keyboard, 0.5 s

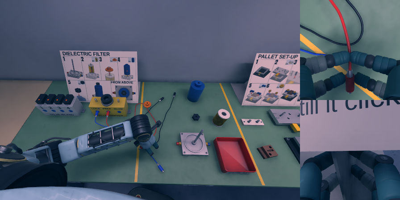R 731 356 -230, 98 2 -21, -19 52 -83, 0, tips 19 -9 130, 19 4 131, -19 7 130, -19 -6 131. L -16 627 231, 7 99 12, 66 4 -75, 0, tips 19 6 109, 19 -7 109, -19 -14 110, -19 14 110. Base. Camera 664, 0 79 62, 100 0 0

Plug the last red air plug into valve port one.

L> a51 r11 s4 k1 e21 j3 thumb 0 -3 -3 index 0 5 -5 middle 0 8 -4 ring 0 -8 -5
